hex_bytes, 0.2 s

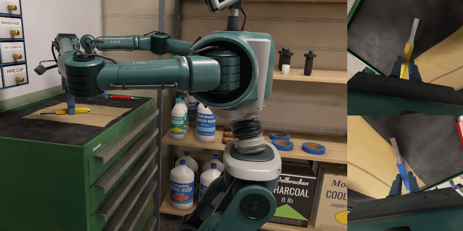R -307 247 1217, 21 97 -16, 64 -1 77, 18. L -322 247 925, 0 100 -1, -37 1 93, 18. Base. Camera 1265, 1 26 96, 100 -3 0

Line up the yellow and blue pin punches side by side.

7157168408AF801A9FFCE87783E8007F7802569FFF800800800
